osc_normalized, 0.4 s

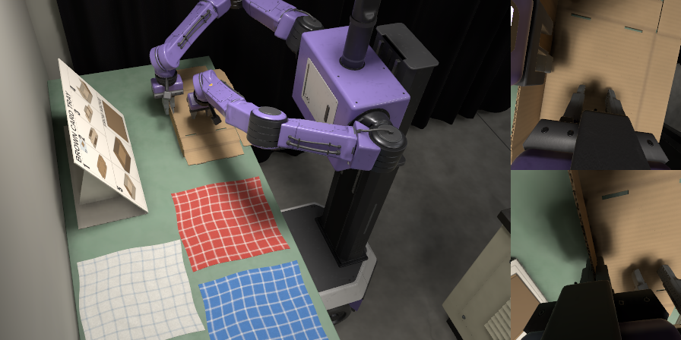R 494 -327 26, 0 1 -100, -100 1 0, 7. L 397 -286 23, 0 -42 -91, -100 0 0, 40. Base. Camera 706 937 1185, -26 -60 -75, -94 33 7

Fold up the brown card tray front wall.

[0.000, 0.000, 0.000, 0.000, 0.000, 0.000, 0.88, 0.003, 0.004, -0.040, 0.000, 0.000, 0.000, 0.15, 0.000, 0.000, 0.000]
